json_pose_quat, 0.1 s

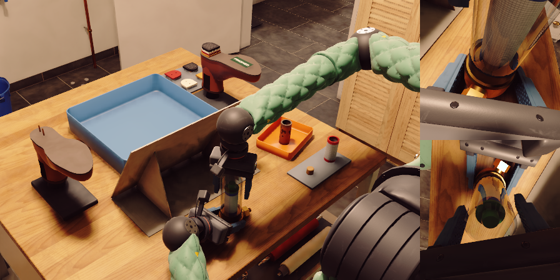R 575 1 118, 0 0 -100, 86 51 0, 70. L 575 3 21, 8 -91 -42, -100 -9 0, 68. Camera -67 692 993, 58 -55 -60, -69 -73 1
{"right": {"position": [0.575, 0.001, 0.118], "rotation": [0.001, 0.497, 0.868, 0.002], "gripper": 0.070}, "left": {"position": [0.575, 0.003, 0.021], "rotation": [0.365, 0.621, -0.568, 0.399], "gripper": 0.068}}

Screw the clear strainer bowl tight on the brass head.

{"right": {"position": [0.576, 0.001, 0.119], "rotation": [0.000, 0.280, 0.960, -0.001]}, "left": {"position": [0.575, 0.004, 0.020], "rotation": [0.363, 0.621, -0.570, 0.397], "gripper": 0.058}}
